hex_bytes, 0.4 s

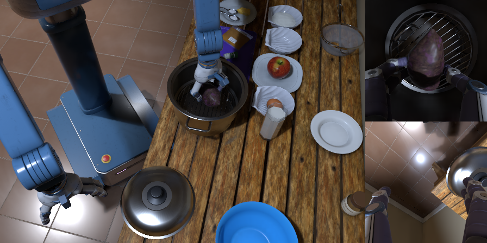R -272 800 252, 0 100 0, 85 0 52, 126, tips 0 -75 146, 12 74 147, -12 74 147. L 80 875 652, 6 100 -1, -80 4 -60, 55, tips 0 36 145, 12 -38 147, -12 -35 147. Camera 982, 0 85 52, 100 1 0

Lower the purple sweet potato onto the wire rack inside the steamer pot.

8008008008008008000008008008008008008008008008007FE80984C800800800AE4800800800800800800800800800
